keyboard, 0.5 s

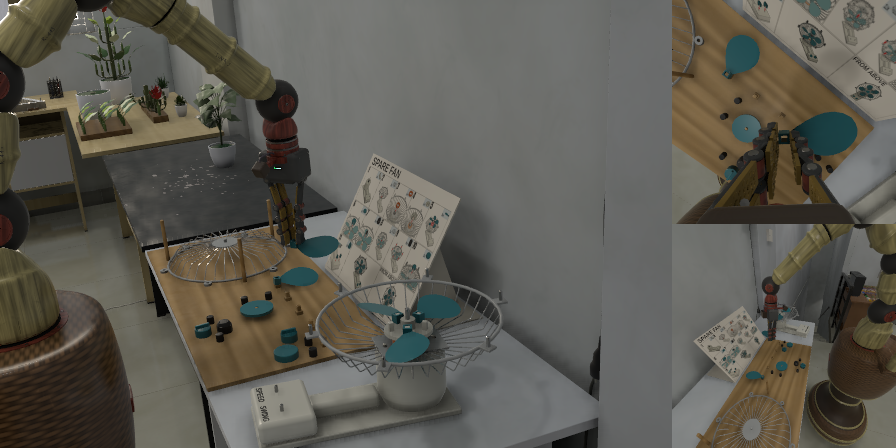R -133 554 1528, 1 100 5, 88 1 -48, 14. Base. Camera 1476, -3 33 94, 100 8 0

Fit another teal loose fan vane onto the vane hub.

> d58 r52 s121 e46 x3
